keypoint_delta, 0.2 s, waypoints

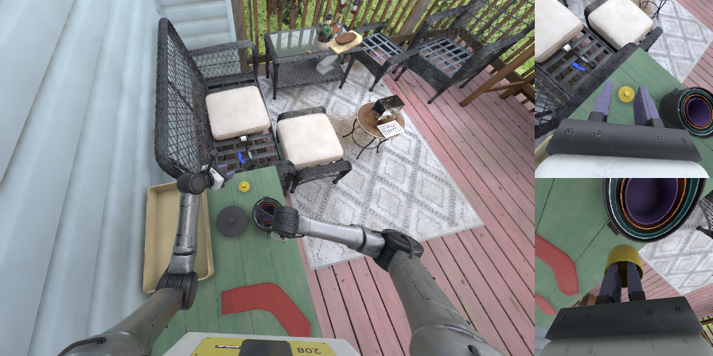R 52 701 95, 0 100 0, 38 0 92, 13. L -168 680 327, 52 64 57, 74 0 -68, 35. Base. Camera 874, 0 91 40, 100 0 0

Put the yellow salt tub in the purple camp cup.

R474499543497499497501499505 L500500500500500499500500499 B500500500
